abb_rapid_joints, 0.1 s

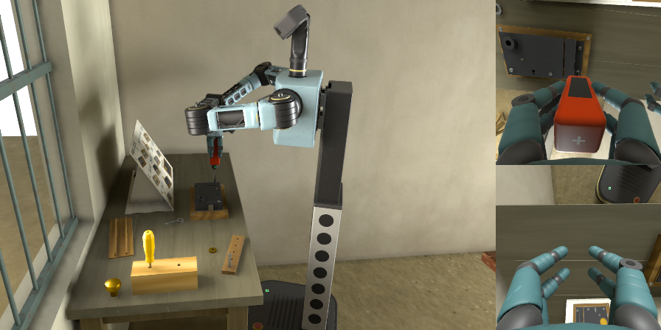R joints 91 56 -118 104 82 -63 -60, 445 -262 100, 1 -1 -100, -34 94 -1, 28, tips 19 -22 131, 19 22 131, -19 22 131, -19 -22 131. L joints 81 10 -92 97 -100 87 22, 386 -47 191, 1 0 -100, 42 -91 1, 33, tips 19 25 130, 19 -24 130, -19 -26 130, -19 23 130. Torso joints 805. Base. Camera -80 1470 830, 19 -90 -40, -98 -22 2
T_ROB_R: MoveAbsJ [90.7,55.5,-118.2,104.1,82.2,-63.2,-59.6], vmax, fine, tool0;
T_ROB_R: g_MoveTo 28.2;
T_ROB_R: Set_thumb [18.6,-22.3,131.3];
T_ROB_R: Set_index [18.6,22.2,131.0];
T_ROB_R: Set_middle [-18.6,22.4,130.9];
T_ROB_R: Set_ring [-18.6,-21.6,130.7];
T_ROB_L: MoveAbsJ [81.1,10.2,-92.2,97.5,-100.0,87.2,22.5], vmax, fine, tool0;
T_ROB_L: g_MoveTo 33.4;
T_ROB_L: Set_thumb [18.6,25.3,130.2];
T_ROB_L: Set_index [18.6,-24.2,130.3];
T_ROB_L: Set_middle [-18.6,-26.4,130.4];
T_ROB_L: Set_ring [-18.6,23.2,130.3];
Set_torso [805.2];
Set_base [0.0,0.0,0.0];

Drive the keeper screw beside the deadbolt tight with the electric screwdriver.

T_ROB_R: MoveAbsJ [90.7,55.5,-118.2,103.9,82.3,-63.2,-59.7], vmax, fine, tool0;
T_ROB_R: g_MoveTo 28.4;
T_ROB_R: Set_thumb [18.6,-23.0,131.1];
T_ROB_R: Set_index [18.6,22.4,130.9];
T_ROB_R: Set_middle [-18.6,22.5,130.9];
T_ROB_R: Set_ring [-18.6,-21.7,130.7];
T_ROB_L: MoveAbsJ [80.8,10.2,-92.6,97.3,-100.3,86.9,22.3], vmax, fine, tool0;
T_ROB_L: g_MoveTo 18.2;
T_ROB_L: Set_thumb [17.4,-14.0,110.1];
T_ROB_L: Set_index [20.6,28.7,86.3];
T_ROB_L: Set_middle [-16.6,28.5,83.4];
T_ROB_L: Set_ring [-16.6,-28.8,88.3];
